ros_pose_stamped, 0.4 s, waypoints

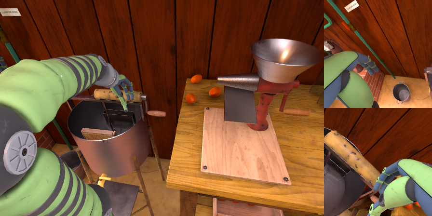R 364 -462 976, -8 -19 -98, 84 -54 4, 54, tips 15 6 146, 23 75 144, 6 75 143. L 569 -69 1112, 0 0 -100, -100 0 0, 118, tips 15 27 141, 23 -110 144, 6 -110 144. Camera -238 -352 1440, 70 -30 -65, -44 -89 -6
right_pose: {position: {x: 0.3638, y: -0.4622, z: 0.9759}, orientation: {x: 0.875, y: 0.473, z: -0.080, w: 0.066}}
right_gripper: {position: 0.0539}
right_thumb: {thumb_x: 0.0152, thumb_y: 0.0064, thumb_z: 0.1458}
right_index: {index_x: 0.0228, index_y: 0.0754, index_z: 0.1440}
right_middle: {middle_x: 0.0057, middle_y: 0.0752, middle_z: 0.1433}
left_pose: {position: {x: 0.5689, y: -0.0688, z: 1.1117}, orientation: {x: 0.707, y: -0.707, z: -0.001, w: 0.000}}
left_gripper: {position: 0.1181}
left_thumb: {thumb_x: 0.0151, thumb_y: 0.0275, thumb_z: 0.1409}
left_index: {index_x: 0.0232, index_y: -0.1102, index_z: 0.1438}
left_middle: {middle_x: 0.0061, middle_y: -0.1103, middle_z: 0.1437}

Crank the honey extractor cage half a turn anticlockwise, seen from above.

right_pose: {position: {x: 0.3458, y: -0.5639, z: 0.9618}, orientation: {x: 0.889, y: 0.453, z: 0.001, w: -0.058}}
right_gripper: {position: 0.0535}
right_thumb: {thumb_x: 0.0151, thumb_y: 0.0059, thumb_z: 0.1456}
right_index: {index_x: 0.0228, index_y: 0.0752, index_z: 0.1440}
right_middle: {middle_x: 0.0057, middle_y: 0.0753, middle_z: 0.1433}
left_pose: {position: {x: 0.5685, y: -0.0690, z: 1.1119}, orientation: {x: 0.707, y: -0.707, z: -0.001, w: 0.000}}
